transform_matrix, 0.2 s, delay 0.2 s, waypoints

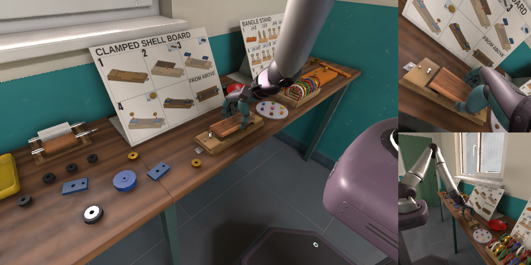R 468 14 50, 0 0 -100, 100 0 0, 53, tips 15 12 124, 21 80 125, 4 80 125, -13 80 122, -28 76 109. Base. Camera 125 452 446, 59 -50 -64, -63 -77 2
matrix: -0.004 1.000 0.000 0.468 1.000 0.004 -0.001 0.014 -0.001 0.000 -1.000 0.050; gripper: 0.053; thumb: 0.015 0.012 0.124; index: 0.021 0.080 0.125; middle: 0.004 0.080 0.125; ring: -0.013 0.080 0.122; little: -0.028 0.076 0.109
base: 0.000 0.000 0.000

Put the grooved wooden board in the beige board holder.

matrix: -0.031 1.000 0.005 0.471 0.999 0.031 -0.035 0.016 -0.035 0.003 -0.999 0.044; gripper: 0.038; thumb: 0.016 0.028 0.122; index: 0.021 0.073 0.125; middle: 0.004 0.074 0.124; ring: -0.012 0.077 0.122
